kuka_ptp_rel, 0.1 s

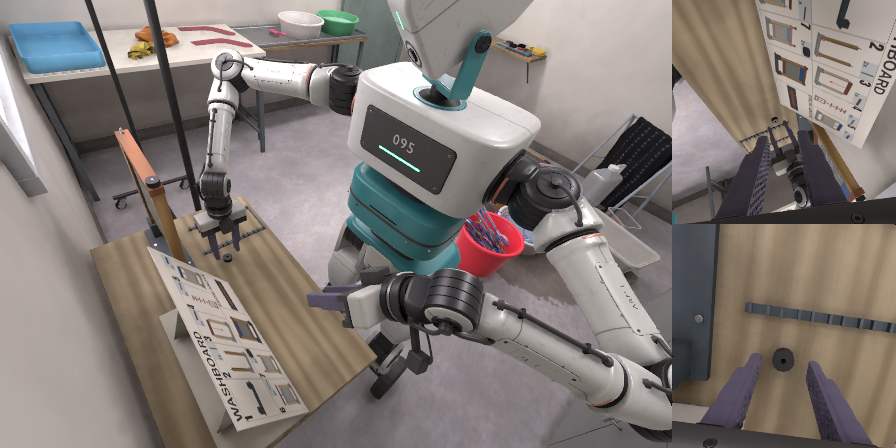R joints 83 64 -124 106 73 -53 -36, 365 -351 43, 0 0 -100, -100 10 0, 52. L joints 64 59 -62 128 96 -60 139, 384 65 328, 11 -69 -72, 96 -12 26, 32. Torso joints 394. Base. Camera 632 261 832, -55 -44 -71, -71 69 13

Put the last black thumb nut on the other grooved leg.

R: PTP_REL {A1 -0.50, A2 -0.33, A3 -0.01, A4 -0.48, A5 -0.15, A6 0.44, A7 0.06}
